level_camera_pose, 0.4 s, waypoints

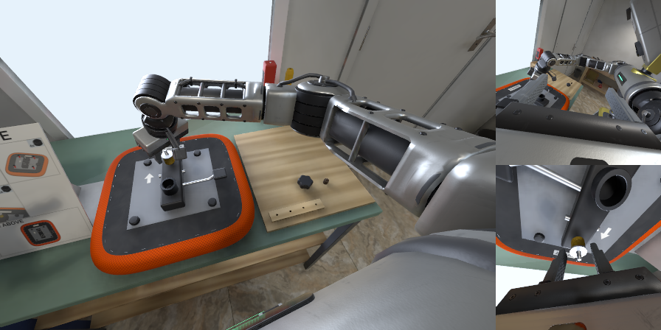R -222 384 364, -26 94 22, -64 0 -77, 45. L -346 101 43, 83 7 55, 55 -17 -82, 110. Base. Head -21 50. Camera 517, 0 77 64, 100 0 0
R444596341474594522436500423045 L414525261583507555555483418110 B500500500 E500500

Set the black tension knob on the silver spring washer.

R444594341473594522437500423051
